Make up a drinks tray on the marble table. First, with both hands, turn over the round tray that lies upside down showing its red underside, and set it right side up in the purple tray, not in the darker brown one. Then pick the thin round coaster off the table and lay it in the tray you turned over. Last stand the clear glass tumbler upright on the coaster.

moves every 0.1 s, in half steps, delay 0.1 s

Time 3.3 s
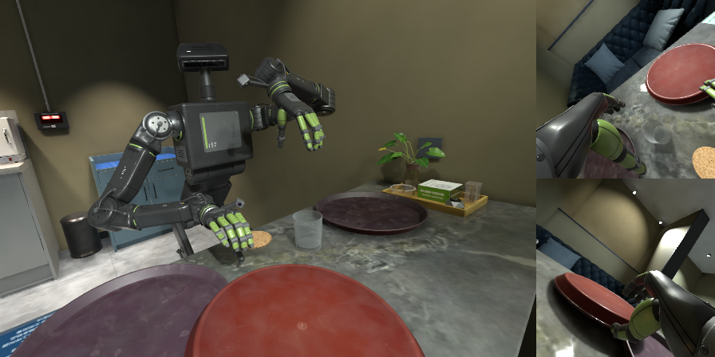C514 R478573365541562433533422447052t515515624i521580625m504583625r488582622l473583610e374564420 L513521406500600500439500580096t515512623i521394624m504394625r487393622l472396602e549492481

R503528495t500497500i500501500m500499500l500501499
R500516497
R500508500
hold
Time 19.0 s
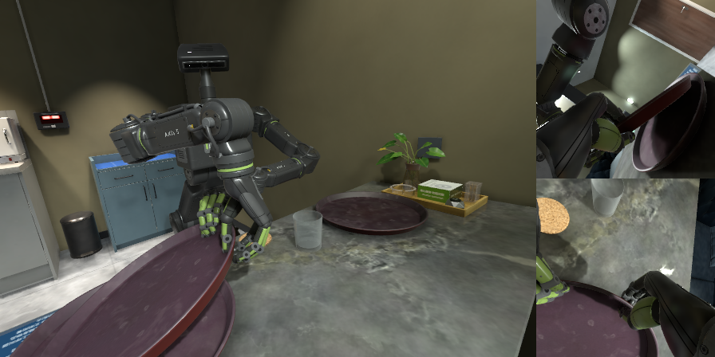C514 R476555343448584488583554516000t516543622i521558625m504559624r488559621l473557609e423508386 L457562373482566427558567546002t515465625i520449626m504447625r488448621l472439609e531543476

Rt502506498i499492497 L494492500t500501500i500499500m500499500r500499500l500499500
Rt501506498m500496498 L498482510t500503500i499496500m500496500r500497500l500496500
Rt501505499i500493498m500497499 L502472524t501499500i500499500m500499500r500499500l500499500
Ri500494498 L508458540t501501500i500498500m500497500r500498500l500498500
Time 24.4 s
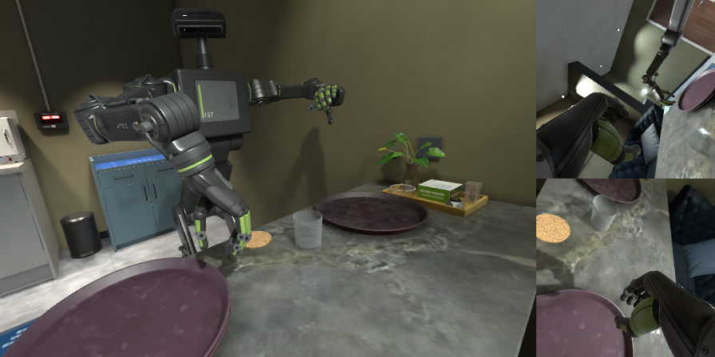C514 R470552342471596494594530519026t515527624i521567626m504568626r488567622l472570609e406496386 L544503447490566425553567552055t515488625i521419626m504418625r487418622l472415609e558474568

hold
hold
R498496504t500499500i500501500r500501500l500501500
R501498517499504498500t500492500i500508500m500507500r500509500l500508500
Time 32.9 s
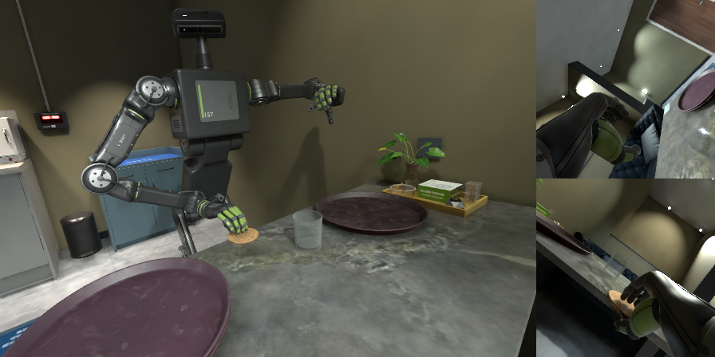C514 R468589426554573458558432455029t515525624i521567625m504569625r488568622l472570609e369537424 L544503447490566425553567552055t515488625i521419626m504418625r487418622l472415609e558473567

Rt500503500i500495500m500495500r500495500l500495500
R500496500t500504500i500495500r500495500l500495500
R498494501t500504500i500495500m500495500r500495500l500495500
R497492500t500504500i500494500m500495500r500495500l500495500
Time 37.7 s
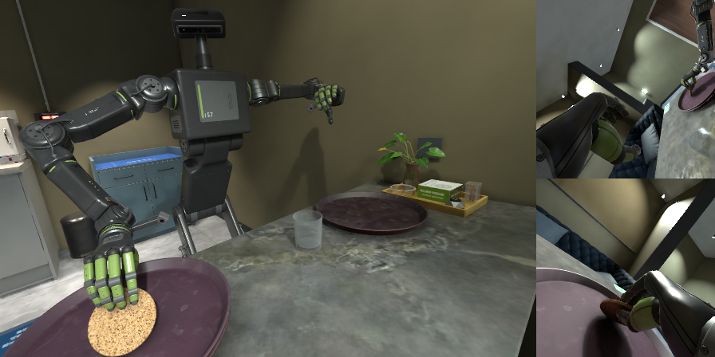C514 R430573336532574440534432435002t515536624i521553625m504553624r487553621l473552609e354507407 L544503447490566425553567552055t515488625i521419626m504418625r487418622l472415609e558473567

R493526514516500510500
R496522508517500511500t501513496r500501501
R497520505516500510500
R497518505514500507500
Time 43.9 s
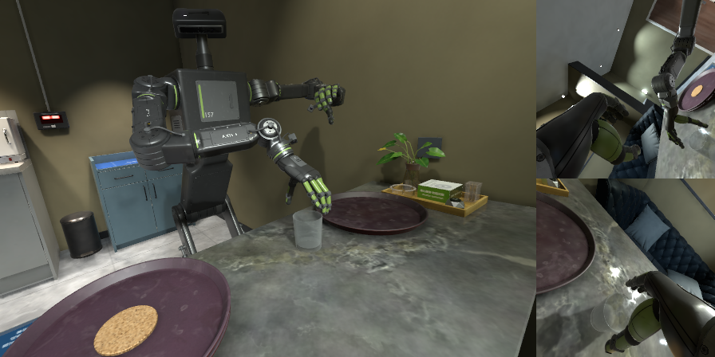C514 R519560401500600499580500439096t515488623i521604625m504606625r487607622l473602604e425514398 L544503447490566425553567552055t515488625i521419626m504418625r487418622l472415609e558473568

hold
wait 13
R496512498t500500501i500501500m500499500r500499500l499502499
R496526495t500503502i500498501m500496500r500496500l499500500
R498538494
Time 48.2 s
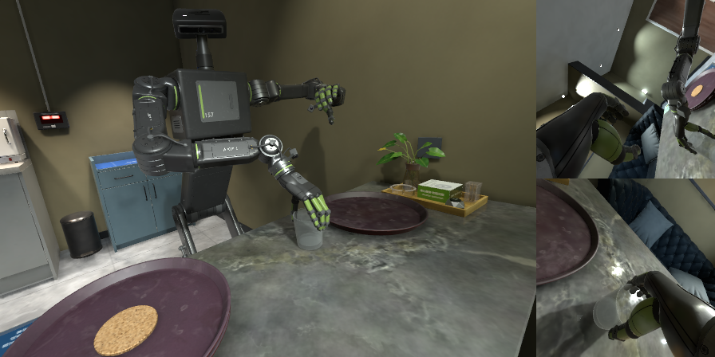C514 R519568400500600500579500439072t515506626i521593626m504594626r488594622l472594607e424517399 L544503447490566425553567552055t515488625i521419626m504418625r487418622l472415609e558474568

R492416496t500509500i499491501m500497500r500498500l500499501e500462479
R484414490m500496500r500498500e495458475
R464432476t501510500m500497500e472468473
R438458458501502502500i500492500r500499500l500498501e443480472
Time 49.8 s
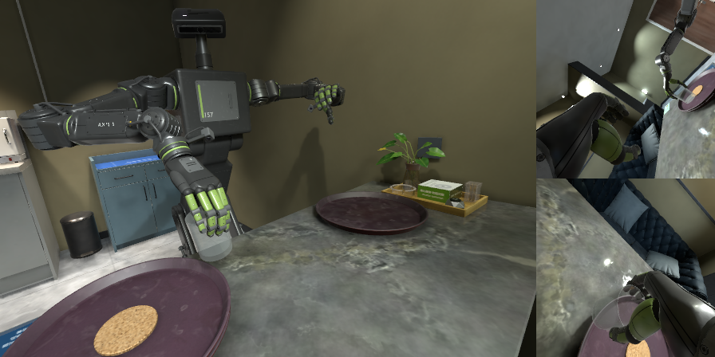C514 R458549358500600500575500433070t515505625i521590626m504591625r488587622l472589609e366496394 L543503447490566425553567552055t515488625i521419626m504418625r487418622l472415609e558473568

R413496440500504500500
R413496440
R411500441501504502500
R413500440
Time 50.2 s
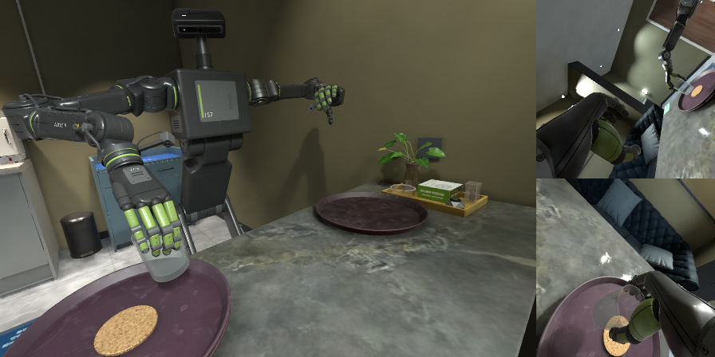C514 R439549344500600500573500432070t515505625i521590626m504591625r488587622l472589609e356490399 L543503447490566425553567552055t515488625i521419626m504418625r487418622l472415609e558473568

R428512451500502500500
R453534469
R476546487498502501500
R492542496e507508496
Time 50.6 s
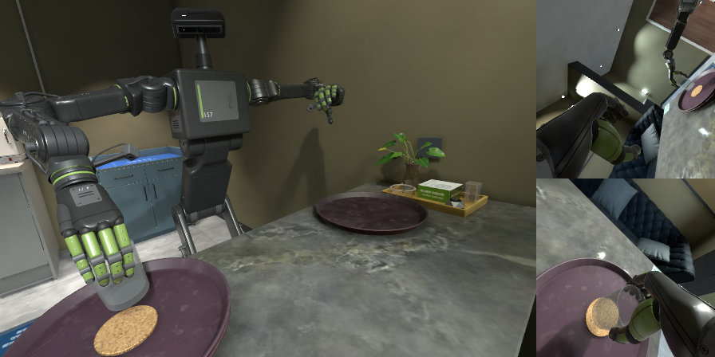C514 R427556336500600500572500431070t515505625i521590626m504591625r488587622l472589609e354490400 L543503447490566425553567552055t515488625i521419626m504418625r487418622l472415609e558473567

R498528501t500516499r500499500l500499500
R500516503
R500508506
R500500503
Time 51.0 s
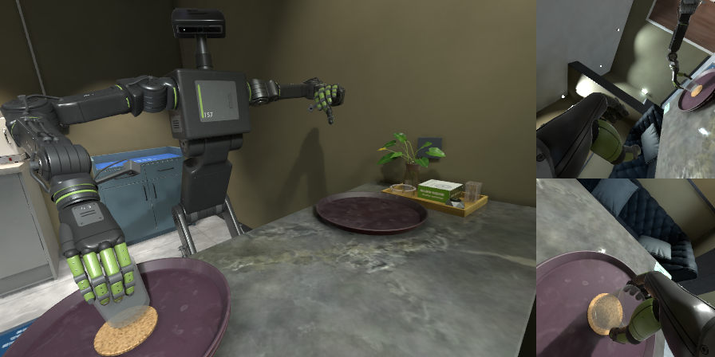C514 R427562336500600500572500430070t515506624i521590626m504591626r488587622l472588609e355491400 L543503447490566425553567552055t515488625i521419626m504418625r487418622l472415609e558473567

hold
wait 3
R503494503
R504494505
hold
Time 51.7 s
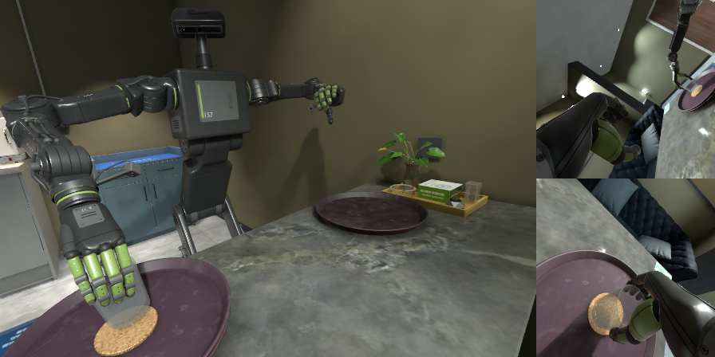C514 R427562336500600500572500430070t515506624i521590626m504591626r488587622l472588609e355491400 L543503447490566425553567552055t515488625i521419626m504418625r487418622l472415609e558473567

hold
hold
R498504494
R498512486
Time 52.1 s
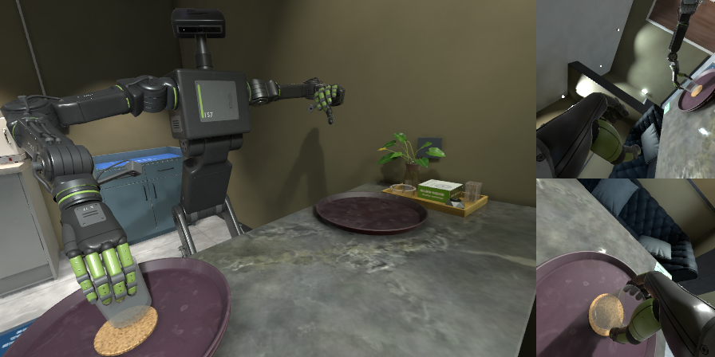C514 R427562336500600499572500430070t515506624i521590626m504591626r488587622l472588609e356492400 L543503447490566425553567552055t515488625i521419626m504418625r487418622l472415609e558473567

R497518484
R498520488
R499518496
R498514501500500500500t501512500i499493500m501497500
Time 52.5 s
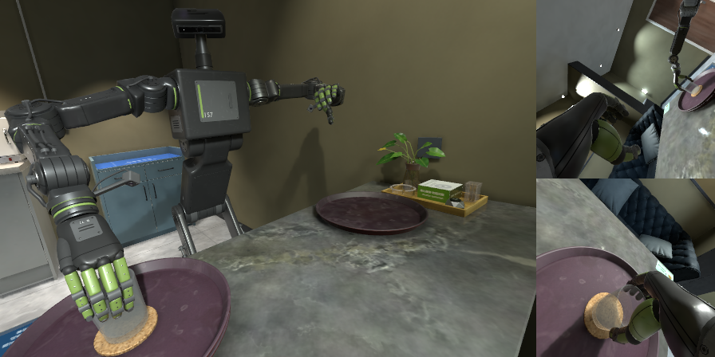C514 R427566333500600499572500430070t515506624i521590626m504591625r488587622l472588609e358494399 L543503447490566425553567552055t515488625i521419626m504418625r487418622l472415609e558473567

R497510503t500504500i499497500m500499500
Rt500499500i500501500m500501500r500502500l500501500
Rt500497500i500503500m500503500r500504500
Rt500495500i500505500m500505500r500506500l500504499
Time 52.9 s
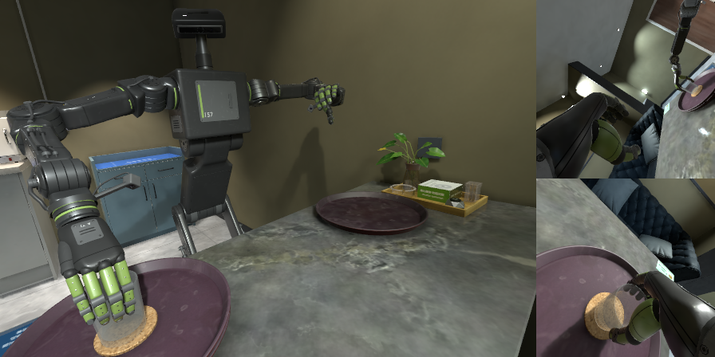C514 R427568333500600500572500430073t515504624i521592626m504592625r488588622l472589609e359495398 L544503447490566425553567552055t515488625i521419626m504418625r487418622l472415609e558473567

Rt500491500i500508500m500507500r500510500l500509496
Rt500493500i500506500m500503500
Rt500497500
Rt500494500i500504500m500505500r500507500l499509496
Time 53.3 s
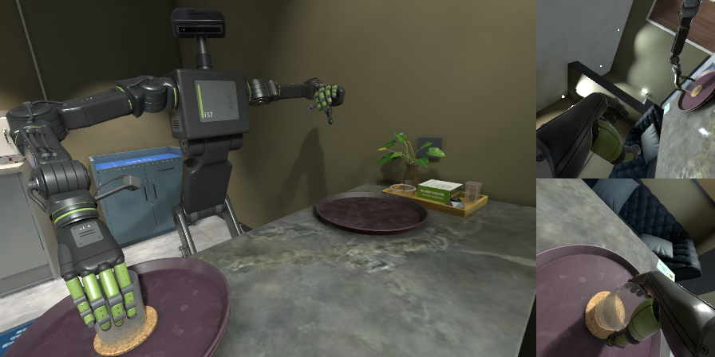C514 R427568333500600500572500430088t515496624i521600625m504598625r488598622l473594607e359495399 L543503447490566425553567552055t515488625i521419626m504418625r487418622l472415609e558473567

R498498501i500504500m500506500
Ri499506499
hold
Ri499502499
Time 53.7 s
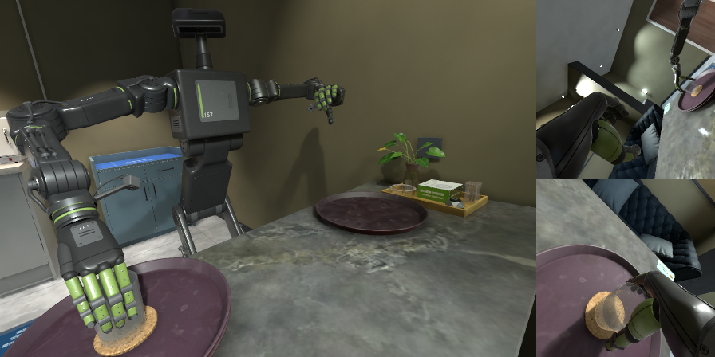C514 R427568333500600500572500430096t515490624i521606624m504603626r488603622l472602603e359495399 L543503447490566425553567552055t515488625i521419626m504418625r487418622l472415609e558473567

Ri500499500
Ri500497501
hold
hold
R500492503
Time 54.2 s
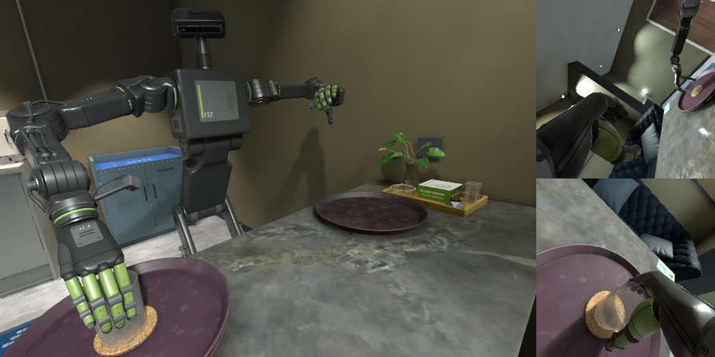C514 R427568333500600500572500430096t515491624i521604625m504603626r487603622l472602603e359495399 L543503447490566425553567552055t515488625i521419626m504418625r487418622l472415609e558473567

R500484503t500499500m500501500r500501500
R500472500
R500458500t500498500i501502500m500502500r500502500l500502499
R498444501
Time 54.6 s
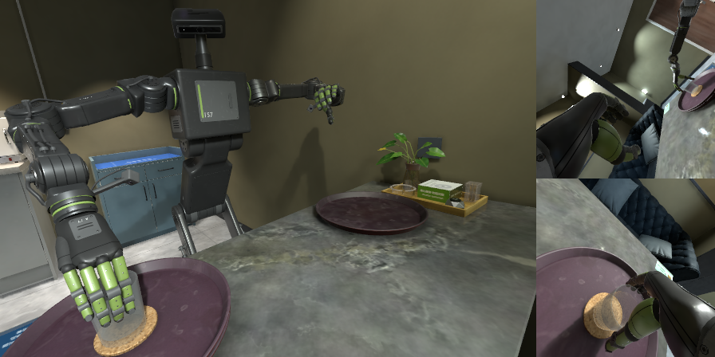C514 R427563333500600500572500430096t515489623i521604625m504604626r487605622l472603603e357493399 L543503447490566425553567552055t515488625i521419626m504418625r487418622l472415609e558473567

R500432506m500502500r500502500
R497424521t500499500
R495422538
R495430556
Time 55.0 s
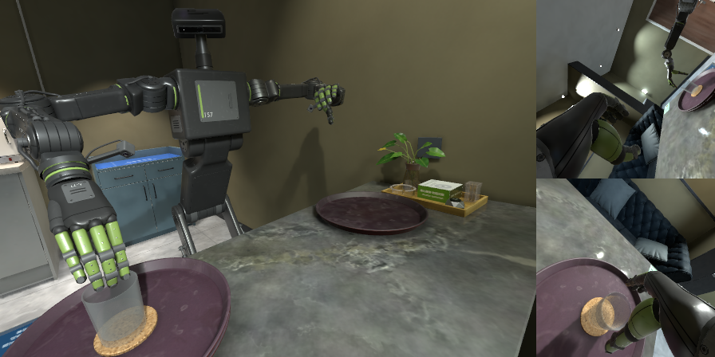C514 R427547337500600499572500430096t515488623i521606624m504606626r487607622l472604602e352486401 L543503447490566425553567552055t515488625i521419626m504418625r487418622l472415609e558473567

R496438566502500499500
R495454556
R495468541
R498480525
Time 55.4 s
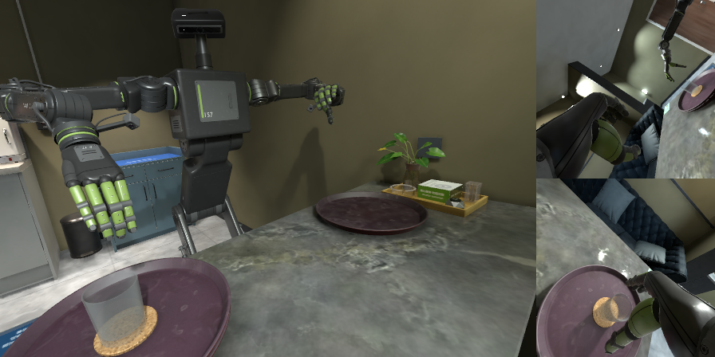C514 R426537349500600499572500430096t515488623i521606624m504606626r487607622l472604602e345480406 L543503447490566425553567552055t515488625i521419626m504418625r487418622l472415609e558473567

R499488514
hold
R500498503
R500498503
hold
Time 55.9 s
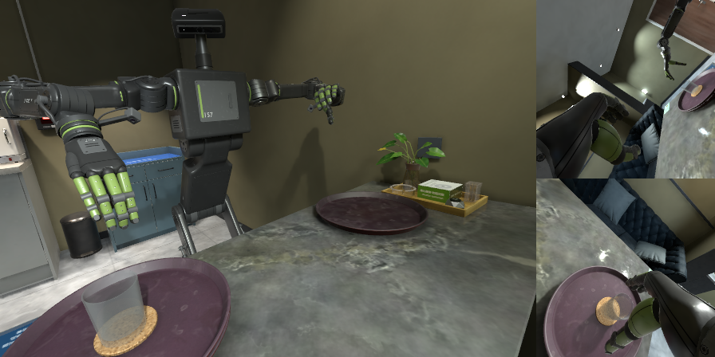C514 R426535351500600500572500431096t515488623i521606624m504606626r487607622l472604602e344479407 L543503447490566425553567552055t515488625i521419626m504418625r487418622l472415609e558473567

hold
hold
hold
R498500501
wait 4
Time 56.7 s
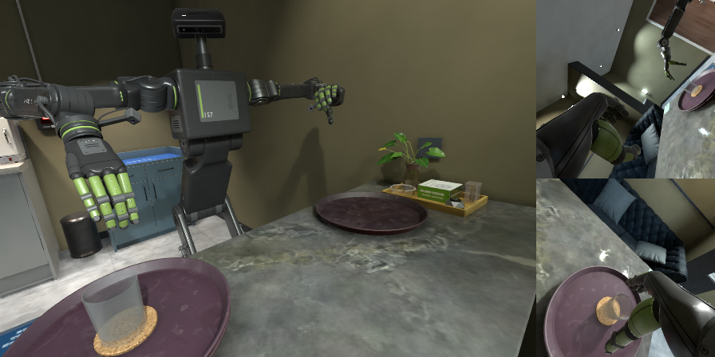C514 R426536351500600500572500431096t515488623i521606624m504606626r487607622l472604602e344479407 L543503447490566425553567552055t515488625i521419626m504418625r487418622l472415609e558473567

hold
hold
hold
hold
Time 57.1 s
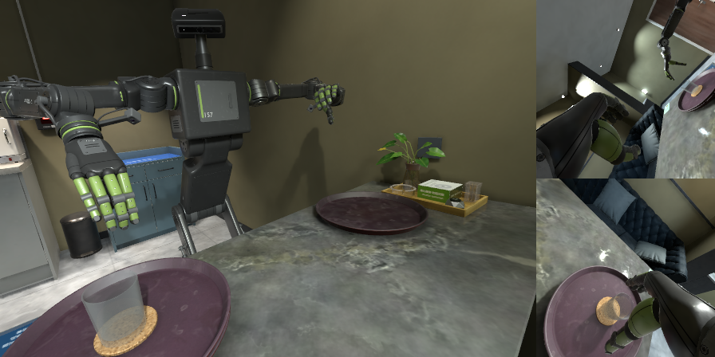C514 R426536351500600500572500431096t515488623i521606624m504606626r487607622l472604602e344479407 L543503447490566425553567552055t515488625i521419626m504418625r487418622l472415609e558473567

hold
hold
hold
hold
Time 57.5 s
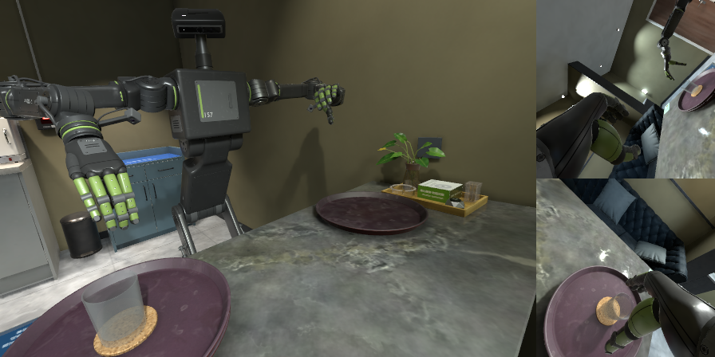C514 R426536351500600500572500431096t515488623i521606624m504606626r487607622l472604602e344479407 L543503447490566425553567552055t515488625i521419626m504418625r487418622l472415609e558473567

done
